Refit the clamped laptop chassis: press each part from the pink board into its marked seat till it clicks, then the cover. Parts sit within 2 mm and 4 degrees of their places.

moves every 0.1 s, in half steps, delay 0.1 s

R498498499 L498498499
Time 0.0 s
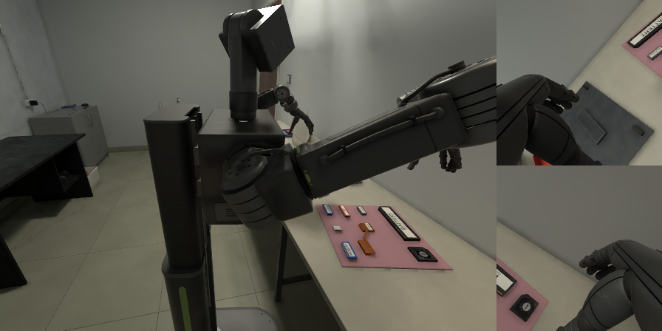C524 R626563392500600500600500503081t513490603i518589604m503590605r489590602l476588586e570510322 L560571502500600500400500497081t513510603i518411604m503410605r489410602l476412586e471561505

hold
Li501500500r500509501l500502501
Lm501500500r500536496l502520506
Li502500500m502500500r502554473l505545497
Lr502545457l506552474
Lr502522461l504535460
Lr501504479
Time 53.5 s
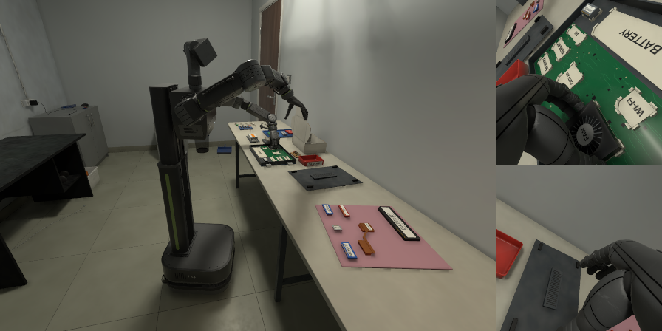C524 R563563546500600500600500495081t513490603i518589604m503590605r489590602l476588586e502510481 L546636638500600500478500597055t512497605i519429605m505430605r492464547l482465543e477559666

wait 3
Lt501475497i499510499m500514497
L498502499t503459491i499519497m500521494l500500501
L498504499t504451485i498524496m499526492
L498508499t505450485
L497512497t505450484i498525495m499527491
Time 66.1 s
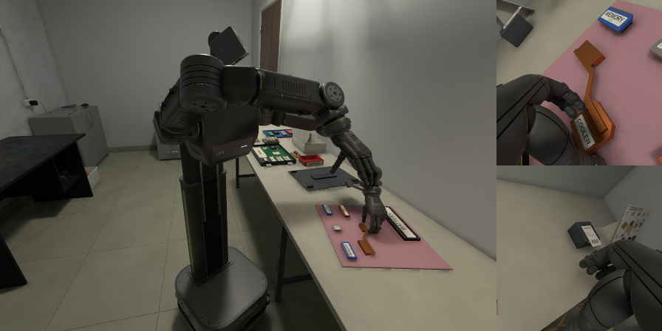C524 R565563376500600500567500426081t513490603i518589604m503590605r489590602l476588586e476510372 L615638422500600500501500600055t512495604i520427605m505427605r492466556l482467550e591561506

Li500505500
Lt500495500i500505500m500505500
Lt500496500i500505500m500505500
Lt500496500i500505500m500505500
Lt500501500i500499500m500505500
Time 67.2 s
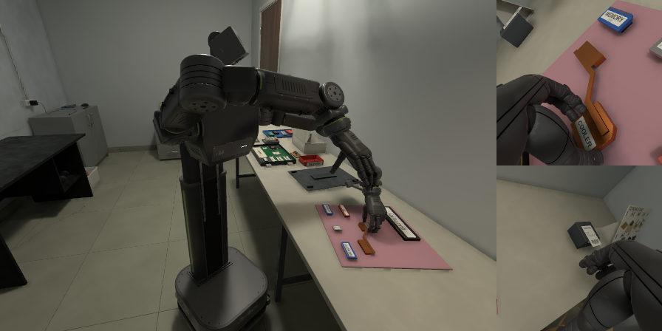C524 R565563376500600500567500426081t513490603i518589604m503590605r489590602l476588586e476510373 L615638422500600500501500600041t513487604i520434605m505434606r492466555l482467549e591561506

L498488500t502477495r500500498l501499498
L496474501t501476494i499514497m499514496r500500498l501500498
L496452501r500500498
L496436501r500500498l500500498e504466509
L498428499r500500498l500500498
L498432500
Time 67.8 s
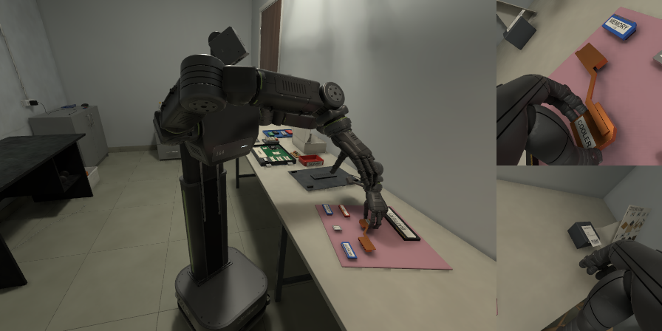C524 R565563376500600500567500426081t513490603i518589604m503590605r489590602l476588586e476510373 L615633422500600500501500600038t512486604i520435605m505435605r492466551l483467546e591558508

L496452499i499512498r500500498l500500498
hold
hold
L498494500r499499499l500499499
hold
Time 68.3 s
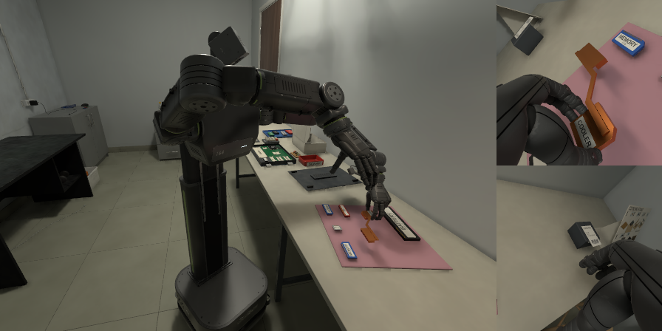C524 R565563376500600500567500426081t513490603i518589604m503590605r489590602l476588586e476510373 L615624422500600500501500600038t512486604i520435605m505435605r492466548l482466543e591554510

hold
B501499502
Lm500513497r500499499l500499500 B502497508
B504495518
B507492528
B510489537
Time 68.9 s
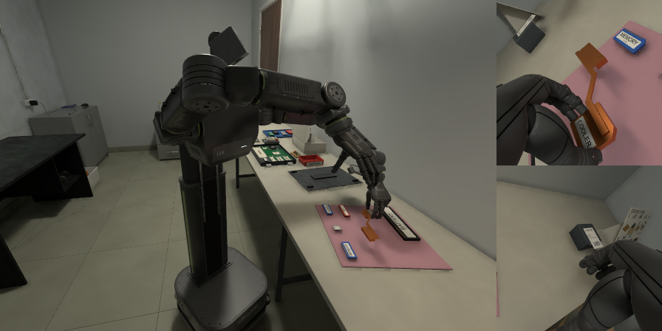C524 R567563377500600500569500428081t513490603i518589604m503590605r489590602l476588586e478510371 L616624425500600500498500600038t512486604i520435605m505435605r491465548l482465543e590554512

B512486546
B514484554
B517482561
B519481567
B520479573
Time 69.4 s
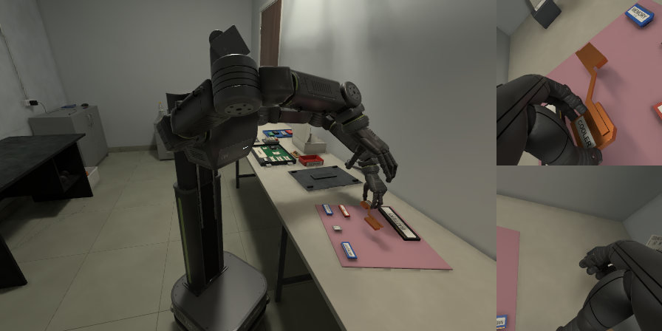C524 R582563386500600500581500441081t513490603i518589604m503590605r489590602l476588586e495510365 L623624442500600500481500598038t512486604i520435605m505435605r491465547l482465543e582554523

B521478578
B522477581
B523476583
B523476584
B523476584
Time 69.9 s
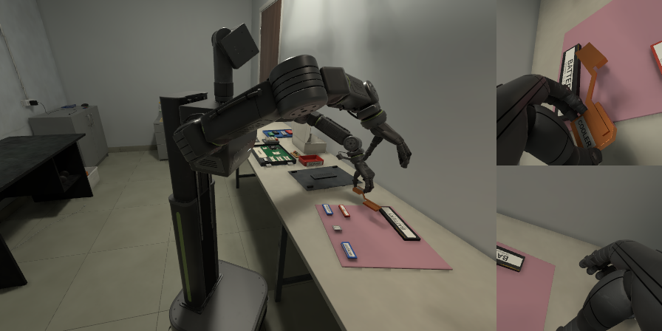C524 R605563410500600500595500469081t513490603i518589604m503590605r489590602l476588586e532510363 L626624475500600500451500587038t512486604i520435605m505435605r491465547l482465543e560554540

B523476583
B522477581
B521478578
B520479573
B518480568
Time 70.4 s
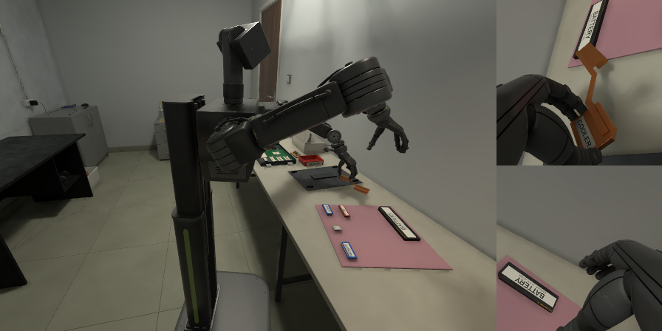C524 R619564437500600500600500498081t513490603i518589604m503590605r489590602l476588586e562510371 L620624505500600500428500570038t512486604i520435605m505435605r491465547l482465543e537554549

B516483561
B514485554
B512487546
B510489537
B507491527
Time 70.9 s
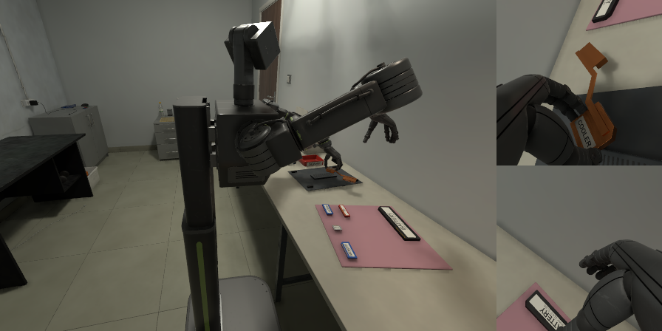C524 R623564456500600500599500517081t513490603i518589604m503590605r489590602l476588586e577510379 L611624523500600500416500555038t512486604i520435605m505435605r491465547l482465543e524554550

B505494518
B502497509
hold
hold
hold
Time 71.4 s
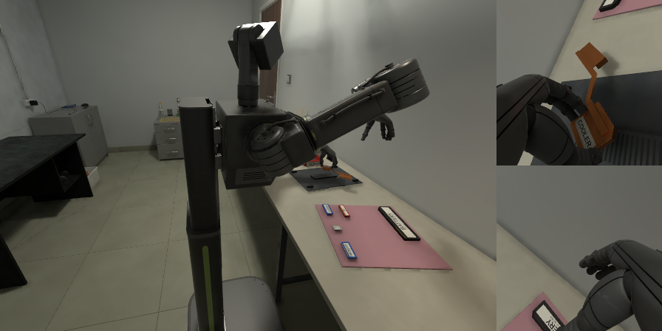C524 R623563462500600500597500522081t513490603i518589604m503590605r489590602l476588586e582510382 L608624528500600500413500550038t512486604i520435605m505435605r491465547l482465543e519554550

hold
hold
L485498506500490500500
L469496518500476500500
L447496534500458500500
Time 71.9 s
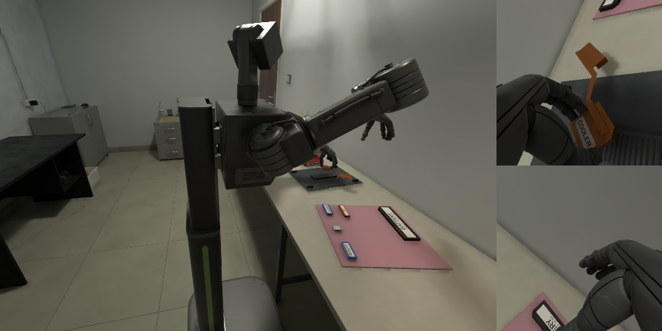C524 R624564461500600500597500522081t513490603i518589604m503590605r489590602l476588586e582510382 L607624528500600500413500549038t512486604i520435605m505435605r491465547l482465543e519554550

L429496546500444500500
L418498553500436500500
L415498556500432500500
L417498558500430500500
L420496561500428498500
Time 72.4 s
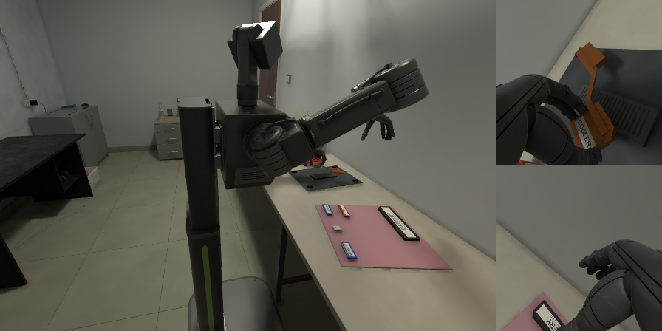C524 R623563462500600500597500522081t513490603i518589604m503590605r489590602l476588586e582510382 L594624538500600500401499515038t512486604i520435605m505435605r491465547l482465543e504551555

L421496565500428498500
L422496567500428498500
L423496573500430500500
L426498576500430500500
L429498581500430500500t503476494i498513498r500499499
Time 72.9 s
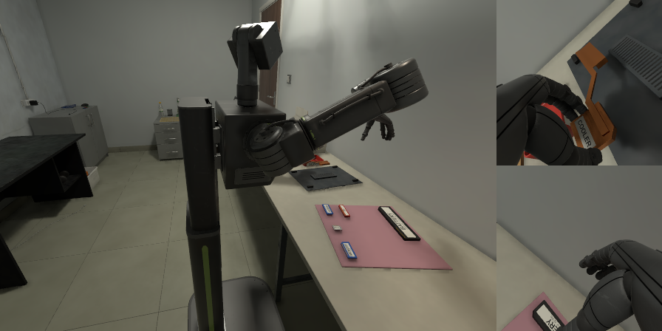C524 R623563461500600500597500522081t513490603i518589604m503590605r489590602l476588586e582510382 L578624551500600500406500466038t512486604i520435605m505435605r491465547l482465543e487551555

L430498585500430500500
L434498591500430500500
L437498594502430500500
L440498599502430501500
L443498605500428502500
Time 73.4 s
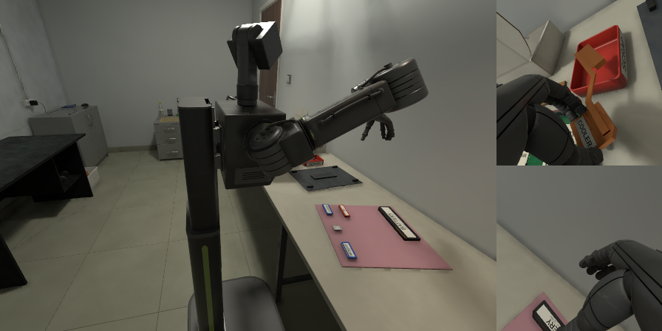C524 R623563462500600500597500522081t513490603i518589604m503590605r489590602l476588586e582510382 L563624571501600500437500422038t513486604i519435606m505435605r492464547l482465543e478550554

L447496612500428502500
L448496616500428500500
L451496617502430500500
L451498619502430500500
L454498621502430501500
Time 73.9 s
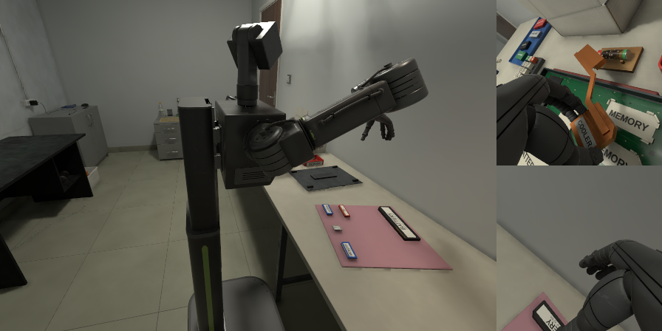C524 R623563462500600500597500522081t513490603i518589604m503590605r489590602l476588586e582510382 L554624592500600499477499403038t513486605i519435606m505435605r492464547l482465543e479550555

L455502616502432501500t501475494
L464516589502446501500e561506505
L476530560502464500500e557506505
L489528530
hold
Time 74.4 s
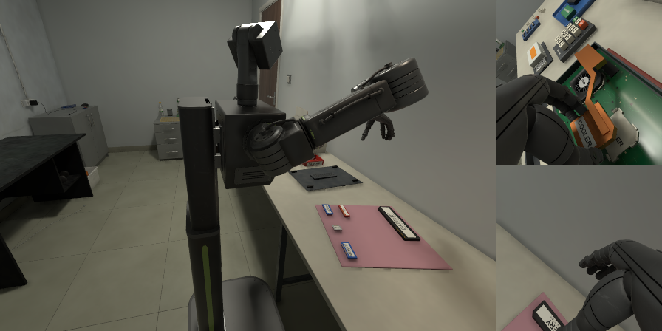C524 R623563462500600500597500522081t513490603i518589604m503590605r489590602l476588586e582510382 L546627613500600499519499402038t513486605i519435606m505435605r492464547l482465543e489551556

hold
hold
Lt500476494m500512497
hold
L501498496
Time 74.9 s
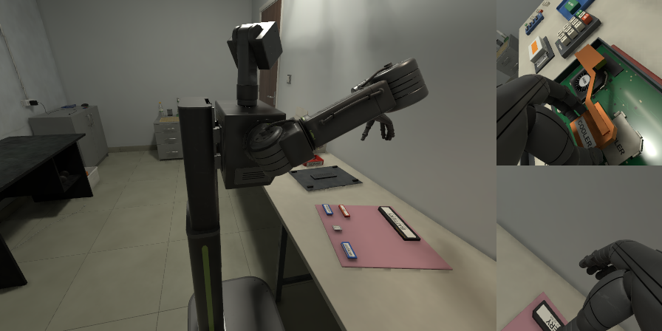C524 R623563461500600500597500522081t513490603i518589604m503590605r489590602l476588586e582510382 L545629615500600500522500402038t512486604i519435606m505435605r492464547l482465543e491552556

L504500493
L506502492
L508504490500502500500
L508506490
L508508490
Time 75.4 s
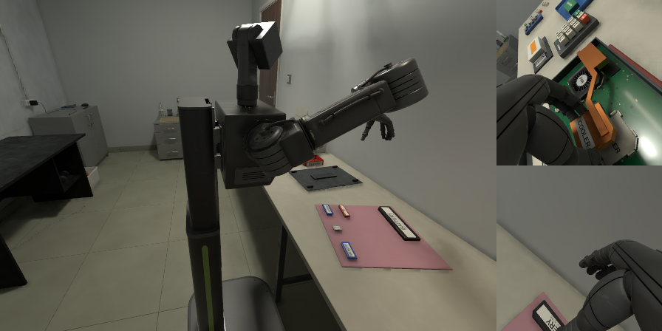C524 R623563462500600500597500522081t513490603i518589604m503590605r489590602l476588586e582510382 L546630614500600500522500402038t511486604i519435606m505435606r492464547l482465543e492552556

L506510492502502500500
L504510493
L502510493502502500500
L503510495t503476494i500513498
L501510496
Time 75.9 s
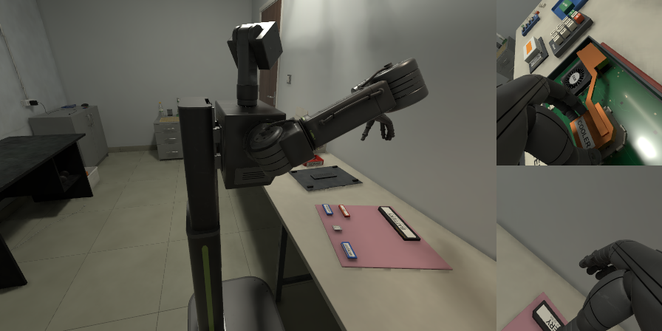C524 R623563462500600500597500522081t513490603i518589604m503590605r489590602l476588586e582510382 L548632613500600500520500402038t511486604i519435606m505435606r492464547l482465543e494553556

L500510498
L499512496
L499512496
L499512496
L500512498
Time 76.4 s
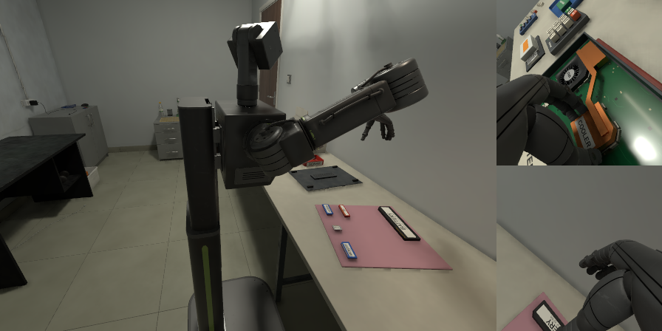C524 R623563462500600500597500522081t513490603i518589604m503590605r489590602l476588586e582510382 L548635613500600500520500402038t511486604i521435606m505435606r492464547l482465543e495554555

L500496498
hold
hold
hold
Lt504475493i498512497
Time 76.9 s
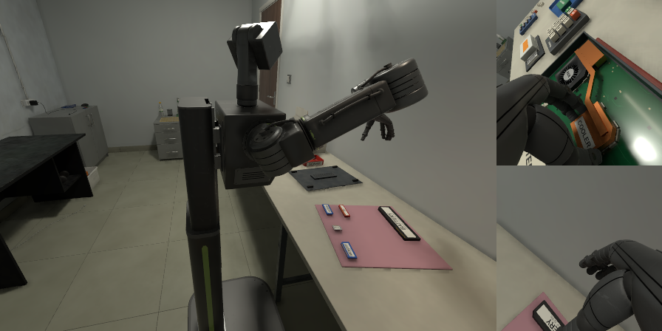C524 R623564462500600500597500522081t513490603i518589604m503590605r489590602l476588586e582510382 L548635613500600501520501402038t512486604i521436606m505435606r492464547l482465543e495554555

hold
L500498498t502483497i499508499m500508498
Lt500496500i500502500m500502500
Lt499501500i501500500m500499500
Lt499501500i501499500m500499500
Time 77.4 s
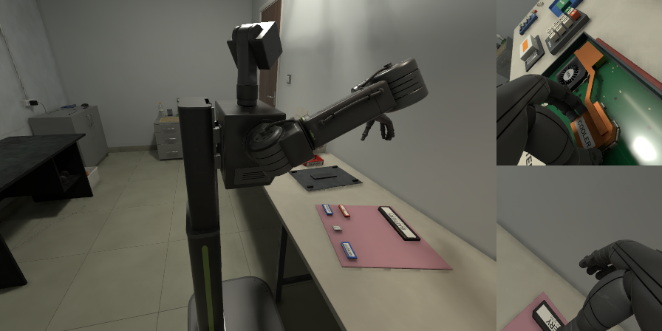C524 R623563461500600500597500522081t513490603i518589604m503590605r489590602l476588586e582510382 L548635613500600501520500402040t512488604i520435606m505435606r492464547l482465543e495554555

Lt500501500i501498500m500498500
Lt500502500i500497500m500497500
Lt501504500i500495500m500496500r500500501l500500501
Lt501503500i499496500r500503503l500501503
Lt501501500i499498500m500499500r500501504
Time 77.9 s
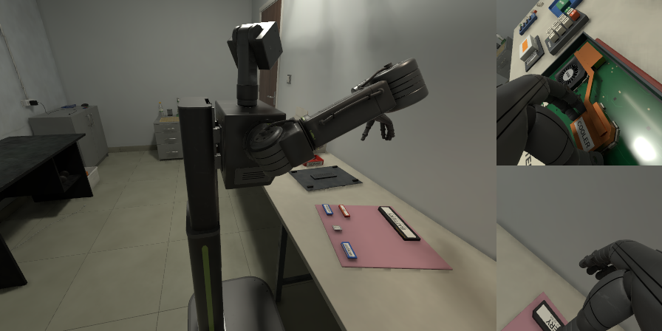C524 R623563461500600500597500522081t513490603i518589604m503590605r489590602l476588586e582510382 L548635613500600501520500402046t512490604i521431606m505431606r492464547l482465543e495554555

Li499501500r500501503l501502504
L497492497r500500505l500500503
L497478497m500500499
L497466497r500501504l500500501
L500470498r500500502l500500501
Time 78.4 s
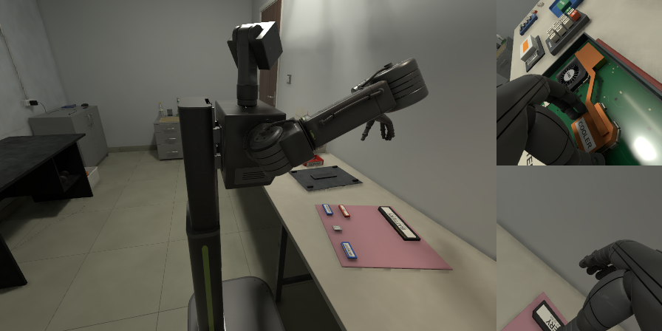C524 R623563462500600500597500522081t513490603i518589604m503590605r489590602l476588586e582510382 L548634613500600501520501402048t512491604i520430606m505430606r492466553l482466548e495553555

hold
L500492498
Ll501500501
Ll501501501
Lt500499500m500501500
L499496496498500500500t500493500i500506500m500506500
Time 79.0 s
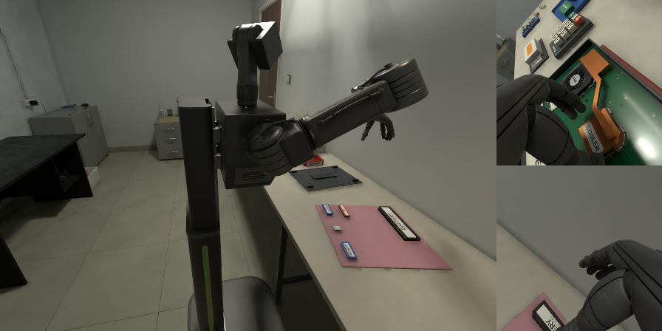C524 R623564462500600500597500522081t513490603i518589604m503590605r489590602l476588586e582510382 L548631613500600501520500402048t512491604i520430606m505430605r492466555l482467550e493553556

L501496496t500488500i500511500m500512500
Lt500488500i500512500m500512500
L501498498t500489500i500513500m500512500
L501502498t500491500i500506500m500505500
L500506498t500497500i500506499m500505500
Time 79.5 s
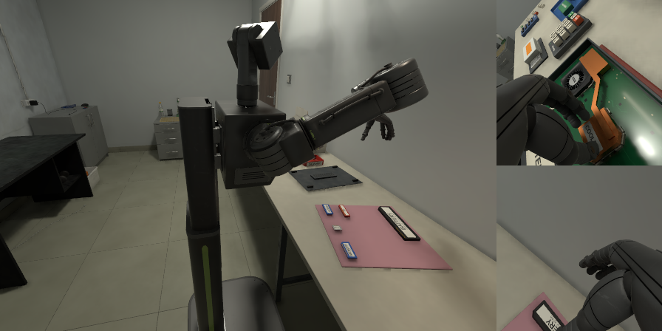C524 R623563461500600500597500522081t513490603i518589604m503590605r489590602l476588586e582510382 L549631612500600500520500402020t512478605i520445606m505444605r492466555l482467550e493552556

L499510496t500497500m500503500
L497512497t501495498i500505499m500504499
L497512497t501500500i500499500m500501500
L498512499t501494498i500502499m500503499
L500512498t499503501i500499501m500499501
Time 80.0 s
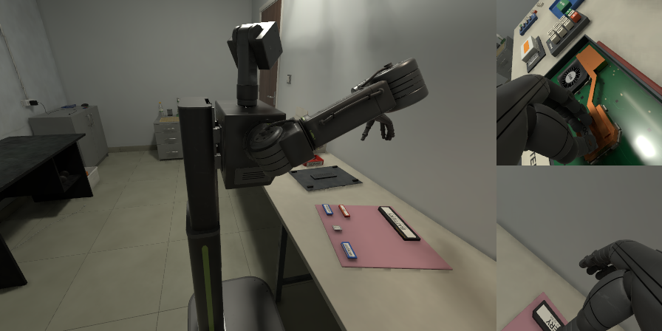C524 R623563461500600500597500522081t513490603i518589604m503590605r489590602l476588586e582510382 L549633612500600500520500402011t513472604i520449605m505449605r492466555l482467550e495553555

L500514498t500496499i500502500m500502499
L500518498t501488496i499506498m500505498r500500498l500500498
L500522498t502481493i499509497m499509496
L500526498t502484494i499508497m499506497r500500497l501500498
L499530496t499510504i501497502m500495503r500500501l500500502
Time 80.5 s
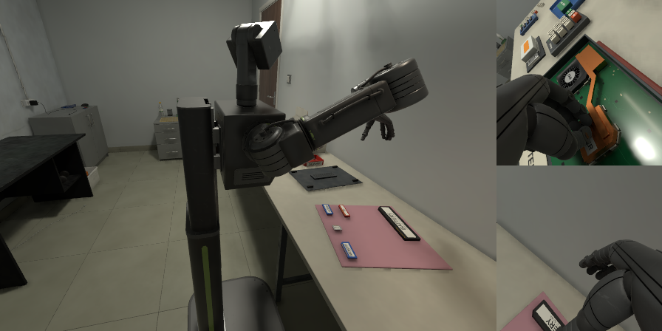C524 R623563461500600500597500522081t513490603i518589604m503590605r489590602l476588586e582510382 L549634613500600501520500402000t514460600i519452603m505455602r492466554l482467548e496554555

L501532494i501495502m501493503l500500502
L500532492t499512504i501494503
L500502502500500500500t499512503i501493503m501494502r500500501
Lt498513503m501494502
Lt498514503i501494503m500494502
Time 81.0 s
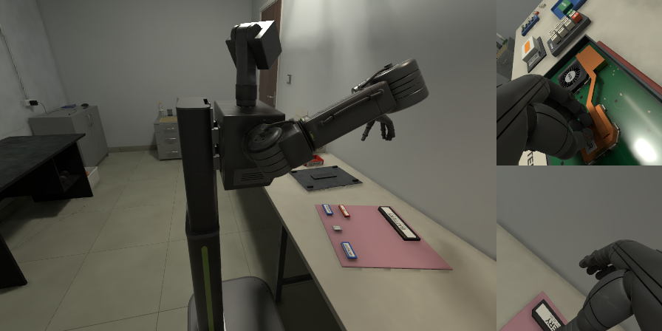C524 R623564461500600500597500522081t513490603i518589604m503590605r489590602l476588586e583511382 L549634613501600502521502402004t513467603i519451604m505450604r492466555l482467550e496554555

Lt499513503i501493503m500495502
Lt500512503i501492503m500496502
L498502499t501512503i501491503m500497502
L498486499i501491502
L498466499m500499501
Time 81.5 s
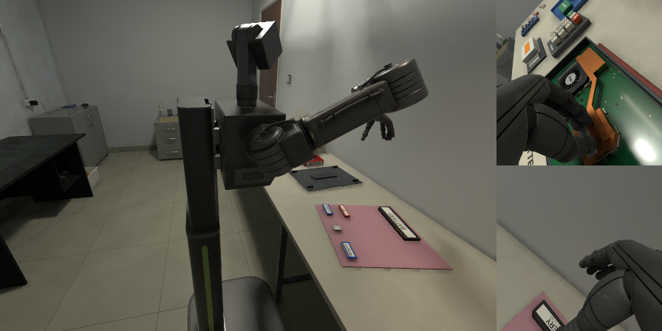C524 R623563461500600500597500522081t513490603i518589604m503590605r489590602l476588586e582510382 L549633613501600501521501402018t512477606i520447607m505446606r492466555l482467550e495554555

L498462499i501495500m500501500
Lt500495499i501499499m500503499
Lt500492498i500504498
Li499505499m500502499
Li499505499
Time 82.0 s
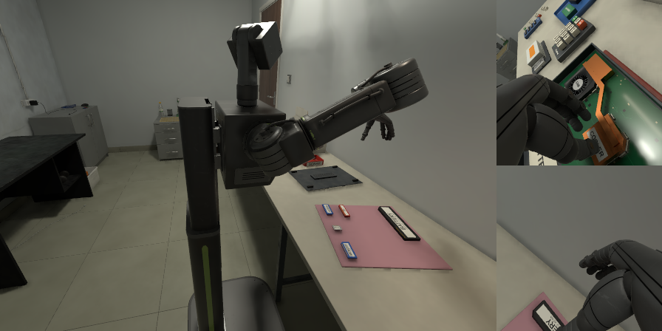C524 R623563461500600500597500522081t513490603i518589604m503590605r489590602l476588586e582510382 L549629613501600501521501402015t513475605i520446606m505448606r492466555l482467550e493552556

hold
L499498496
hold
Lt500503501i500495501m500502498
Lt499513502i499484502m499511489
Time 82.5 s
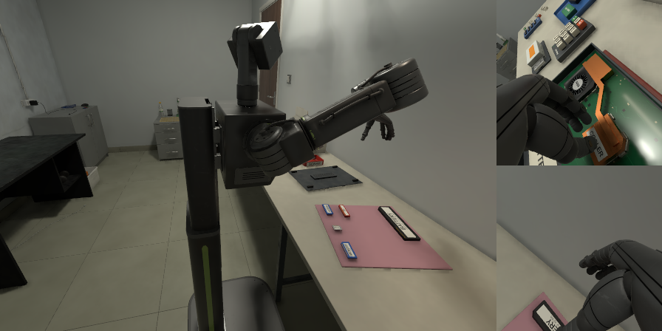C524 R623563461500600500597500522081t513490603i518589604m503590605r489590602l476588586e582510382 L549629613501600501521501402013t513474604i520448606m505449605r492466555l482467550e493552556

Lt500527501i497472501m499517473
Lt500532499i494469498m500513464
Lt500526497i495477496m501503471
Lt500515497i496489497m501499483
hold
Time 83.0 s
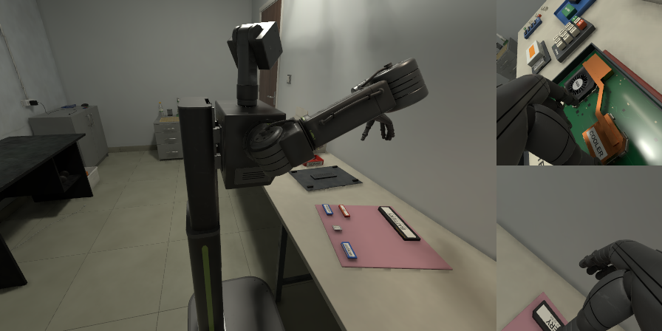C524 R623563462500600500597500522081t513490603i518589604m503590605r489590602l476588586e582510382 L549629613501600501521501402058t512509604i514413605m505463565r492466555l482467550e493552556

Li499498499m500500497
hold
R496500499502500501500
R487504505508504508500
R475510514517508520500e505510497
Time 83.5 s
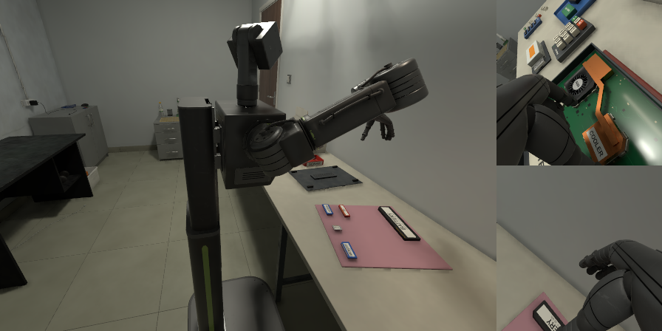C524 R623564462499600500597500522081t513490603i518589604m503590605r489590602l476588586e582510382 L549629613501600501521501402059t512511603i513414605m505463562r492466555l482467550e493552556

R459514525531512534500e507512496
R443514537543518547500e510516491
R430510548553526563500e511522487
R417498558562536577500e515528484
R409480566569544594500e516534482
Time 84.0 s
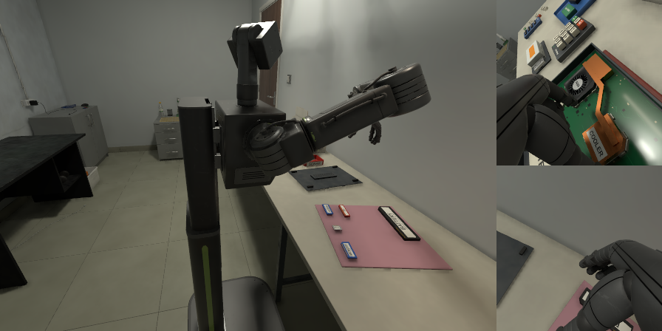C524 R613566470473593526596524514081t513490603i518589604m503590605r489590602l476588586e584512380 L549629613501600501521501402059t512511603i513414605m505463562r492466555l482467550e493552556

R408456570575554611500e517536477
R416428570577564627500e518542473
R435400563577572644500e519548469
R462378553573578661500e519552467
R498364535568582677500e518556465
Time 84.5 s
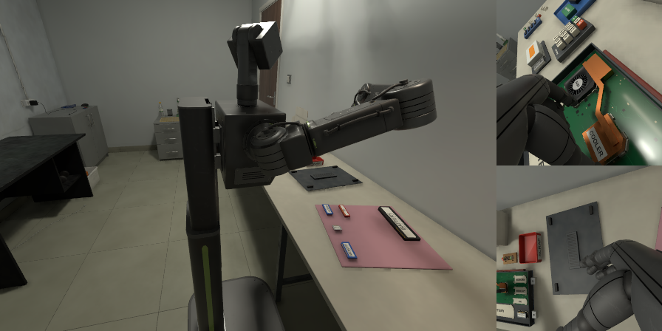C524 R594550487447515583544589512081t513490603i518589604m503590605r489590602l476588586e588521374 L549629613501600501521501402059t512511603i513414605m505463562r492466555l482467550e493552556

R537362518563584695500e518562463
R576376500556584711500e516566465
R608398477549582725500e512560464
R628420452545578730500e504542458
R632444426542574729500
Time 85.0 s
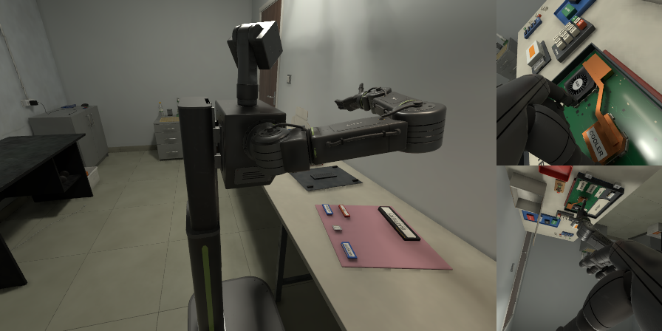C524 R608525489524458587443566548081t513490603i518589604m503590605r489590602l476588586e590530368 L549629613501600501521501402059t512511603i513414605m505463562r492466555l482467550e493552556

R619472407539570723500
R594502396537564717500e488498441
R562528392536560712500e486498442
R537554382529562699500e480494435
R534576337511574668500e462474413
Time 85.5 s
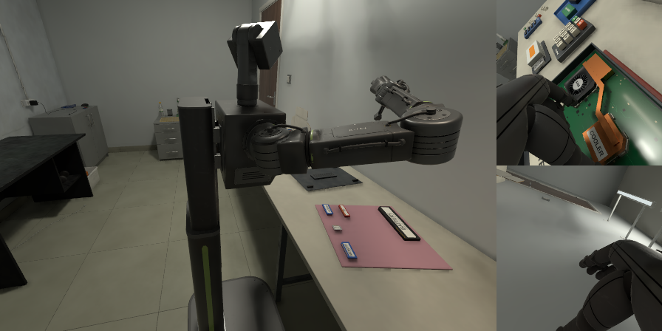C524 R632527467573543553474446580081t513490603i518589604m503590605r489590602l476588586e587531354 L549629613501600501521501402059t512511603i513414605m505463562r492466555l482467550e493552556

R539586276487584629500e436454382
R534590228469584598500e413450365
R509586213464576581500e401462366
R478580236469564574500e400480380
R453572275478552569500e410496401
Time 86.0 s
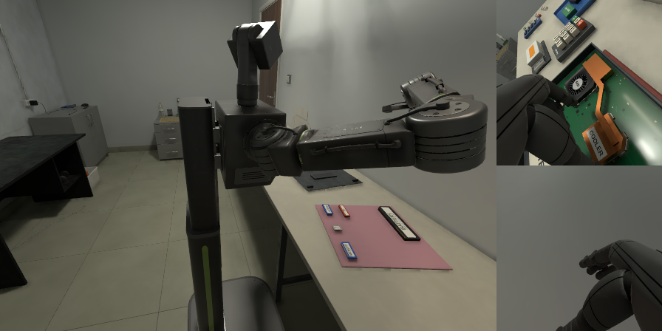C524 R636544423542589515550463578081t513490603i518589604m503590605r489590602l476588586e575524334 L549629613501600501521501402059t512511603i513414605m505463562r492466555l482467550e493552556

R437562320485540564500e421506421
R433552362491530554500e436512440
R440540399495522545500e450514455
R453528433496514532500e466510471
R471516460
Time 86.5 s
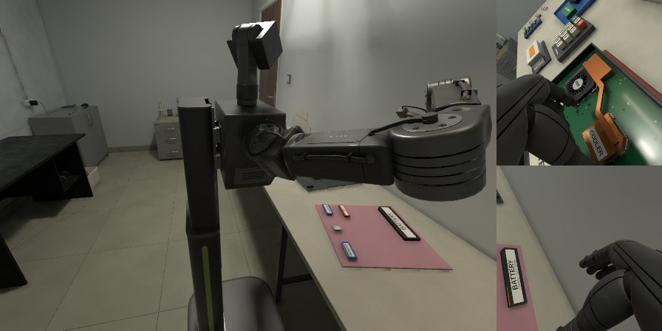C524 R624556391506600501577495564081t513490603i518589604m503590605r489590602l476588586e559526317 L549629613501600501521501402059t512511603i513414605m505463562r492466555l482467550e493552556

R485506481498502509500
hold
R497500497
hold
hold
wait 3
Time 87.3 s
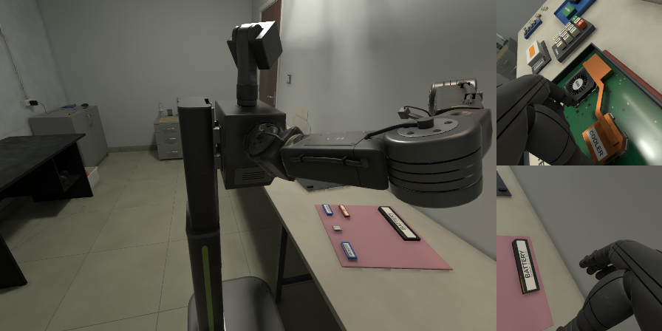C524 R621558387500600500578500563081t513490603i518589604m503590605r489590602l476588586e556527315 L549629613501600501521501402059t512511603i513414605m505463562r492466555l482467550e493552556

R497498497
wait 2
L507480486498504500500t500495502i499505500
L519466467498512500500t500491501i499511493
L540466428498526500500t500489496i500511491
L560476392498538500500t500490493i500508488
L574490366498548500500i501507490
L583494354498552500500
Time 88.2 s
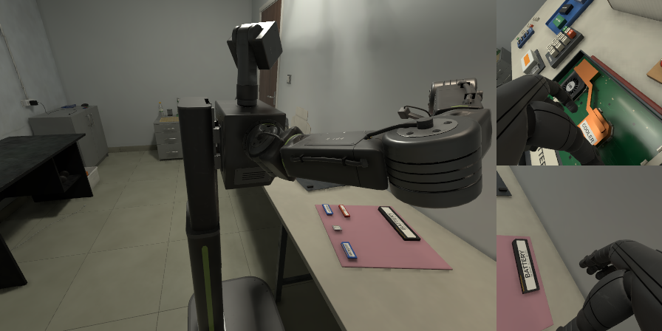C524 R621558387500600500578500563081t513490603i518589604m503590605r489590602l476588586e556527314 L556624602500600500506500400036t515494603i513428596m505463562r492466555l482467550e490551556

L584498349500554500500i500503497
L584498347500554500500t498505491i500502499e531500501
L579498346498554500500t499500488i500502500e543496500
L575498344498554499500t500492491
L568500341498552499500t500497500i501504499
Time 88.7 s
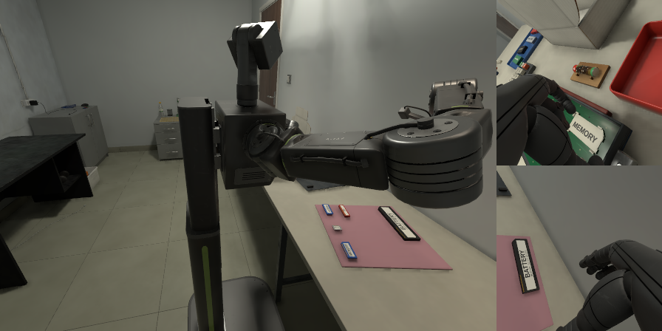C524 R621558387500600500578500563081t513490603i518589604m503590605r489590602l476588586e556527314 L571624575500600501473501404033t513494597i513434592m505463562r492466555l482467550e494551556

L561500337498552499500t501487500i502513496m500500498r500500498l500500498
L552500335498550500500t500498498i500500499m500501500r499500500l501500500e564502492
L545498332498548500500t500501496m500500501r500500501l500500501
L537498332498546500500i499493502m500500501r500500501l500500501
L530498330500544500500t500499498i500499500
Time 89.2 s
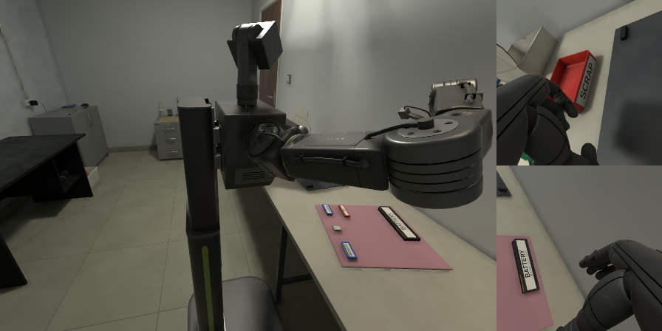C524 R621558387500600500578500563081t513490603i518589604m503590605r489590602l476588586e556527314 L583624543500600500441500419022t513486592i514438590m505464562r491466555l482467550e505552554

L522500330500544500500t500498499i500499500e588510472
L514500330498542500500e591508467
L507498327498540499500i500499501e602496456
L501498329498538499500e616476443
L497498328498536499500e626460428
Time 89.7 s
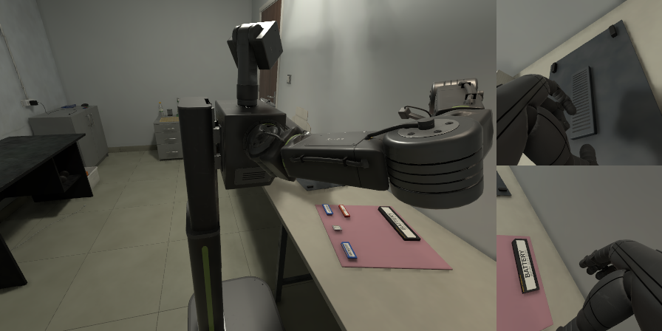C524 R621558387500600500578500563081t513490603i518589604m503590605r489590602l476588586e556527314 L588624505500600500418500442024t513486590i514435591m505463562r492466555l482467550e528552547

Re502500501 L493498331498536500500e630452408
L491498331498536500500e627452390
L491498331500536500500e622450375
L489498332500536500500e611452359
L489498332500536500500e592480364
